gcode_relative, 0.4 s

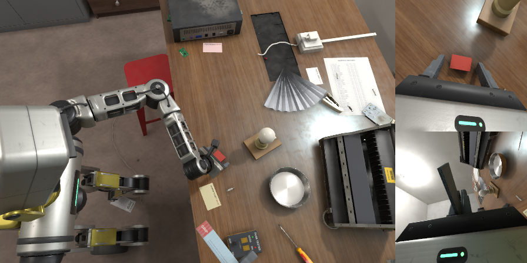R 571 -185 270, 80 60 -10, -8 -5 -100, 3. L 537 150 19, 46 39 -80, 64 -77 0, 76. Camera 433 -118 1001, 3 36 -93, 100 -5 1

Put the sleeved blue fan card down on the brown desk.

T1 G91 G1 X0.0 Y0.0 Z0.0 A0.0 B0.0 C0.0 S5.9
T2 G91 G1 X0.0 Y0.3 Z0.1 A0.0 B0.0 C0.0 S41.0
